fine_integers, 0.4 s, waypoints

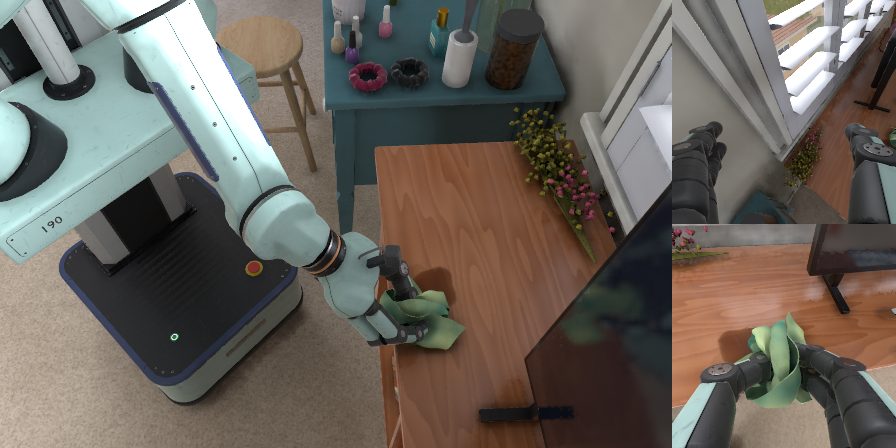R 681 95 792, 55 35 -76, 53 -85 0, 5, tips 0 -14 176, 15 14 178, -15 13 177. L 578 510 1156, 83 7 -56, -4 -98 -19, 152, tips 0 92 177, 15 -91 178, -15 -91 178. Camera 821 -190 1484, -40 39 -83, 73 68 -2
68059,9531,79158,-26663,-7724,-9920,506,0,-1428,17650,1517,1361,17755,-1517,1297,17706,57792,50957,115574,-26430,1889,-13909,15230,0,9205,17655,1517,-9065,17799,-1517,-9064,17799

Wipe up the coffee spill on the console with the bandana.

63370,14985,79114,-26663,-7762,-9961,0,0,-543,17292,1517,375,17360,-1517,408,17347,57731,51055,115569,-26433,1884,-13915,15230,0,9206,17655,1517,-9065,17799,-1517,-9065,17799
